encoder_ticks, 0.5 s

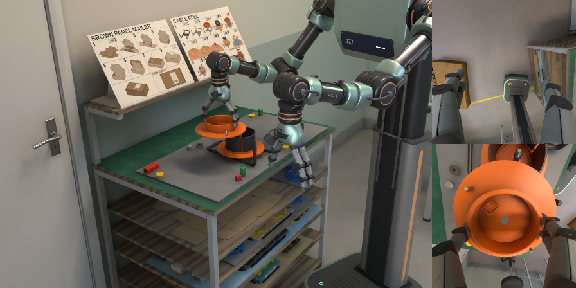R joints 18 23 94 24 -111 -122, 498 -367 197, 1 0 -100, -56 83 -1, 111, tips 0 -64 146, 12 64 147, -12 64 147. L joints 52 0 55 0 -107 90, 657 237 269, 0 0 -100, 0 -100 0, 126, tips 0 75 145, 12 -74 147, -12 -74 147. Torso joints 903. Base. Camera 1404 1114 853, -47 -79 -40, -85 53 -4
2250,2312,3123,2317,783,657,111,0,-64,146,12,64,147,-12,64,147,2645,2047,2671,2047,829,3073,126,0,75,145,12,-74,147,-12,-74,147,903,0,0,2048

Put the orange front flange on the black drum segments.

1973,2597,3340,2596,923,505,97,0,-21,145,12,28,148,-12,28,148,2648,2047,2665,2047,832,3073,126,0,75,145,12,-74,147,-12,-74,147,903,0,0,2048
